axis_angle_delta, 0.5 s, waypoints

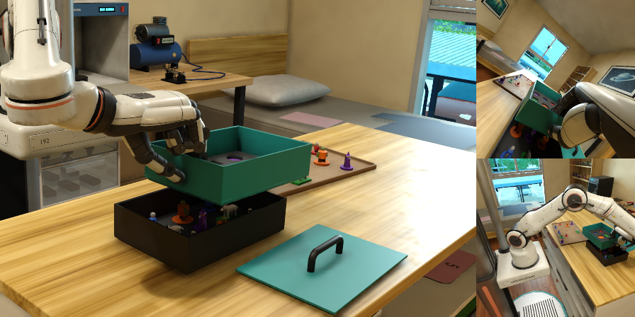R 641 -70 991, 7 50 -86, 10 86 51, 2, tips 21 54 176, 33 75 177, 9 78 177, -15 61 79, -31 59 72. Base. Camera 1320 -712 1314, -63 72 -31, 74 67 6

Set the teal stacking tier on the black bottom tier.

position: 0.1 -2.9 -0.1; rotation: 1.00 0.03 0.02 2.4; gripper: 0.0; thumb: 0.5 2.5 -1.0; index: -0.3 -1.0 -0.4; middle: -0.1 -1.2 -0.6; ring: 0.0 0.1 -0.1; little: 0.1 -0.1 0.0
base: 0.0 0.0 0.0
